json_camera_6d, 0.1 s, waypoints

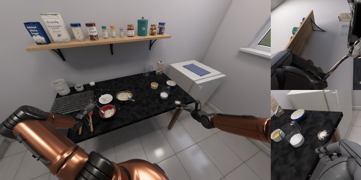R 322 122 650, -68 -6 73, 73 -5 68, 81, tips 13 -10 103, 18 89 104, 3 90 105, -11 90 102. L -354 127 796, -7 -15 99, -60 79 8, 0, tips 13 -33 104, 19 -43 105, 5 -44 105, -8 -36 47. Camera 759, 0 -75 -66
{"right": {"position": [0.322, 0.122, 0.650], "rotation": [0.006, -0.997, -0.079, 0.730, -0.050, 0.681], "gripper": 0.081, "thumb": [0.013, -0.010, 0.103], "index": [0.018, 0.089, 0.104], "middle": [0.003, 0.090, 0.105], "ring": [-0.011, 0.090, 0.102]}, "left": {"position": [-0.354, 0.127, 0.796], "rotation": [0.795, 0.590, 0.143, -0.603, 0.794, 0.080], "gripper": 0.000, "thumb": [0.013, -0.033, 0.104], "index": [0.019, -0.043, 0.105], "middle": [0.005, -0.044, 0.105], "ring": [-0.008, -0.036, 0.047]}}

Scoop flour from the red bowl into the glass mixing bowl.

{"right": {"position": [0.321, 0.122, 0.650], "rotation": [0.006, -0.997, -0.079, 0.730, -0.049, 0.681], "gripper": 0.081, "thumb": [0.013, -0.010, 0.103], "index": [0.018, 0.089, 0.104], "middle": [0.003, 0.090, 0.105], "ring": [-0.011, 0.090, 0.102]}, "left": {"position": [-0.343, 0.148, 0.819], "rotation": [0.790, 0.593, 0.152, -0.609, 0.789, 0.084], "gripper": 0.001, "thumb": [0.015, -0.049, 0.098], "index": [0.018, -0.035, 0.102], "middle": [0.005, -0.036, 0.101], "ring": [-0.008, -0.035, 0.048]}}
